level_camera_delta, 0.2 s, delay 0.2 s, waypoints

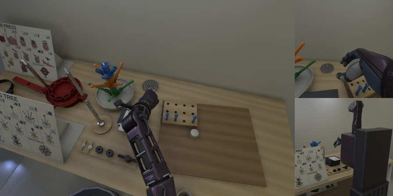R -38 558 388, -20 80 56, 69 -29 66, 27, tips 13 20 105, 20 59 105, 6 59 105, -8 34 55, -18 33 50. Base. Camera 747, -4 83 56, 100 5 0

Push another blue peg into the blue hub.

R592546477475518509501t500500500i500500500m500500500r500500499l500500500
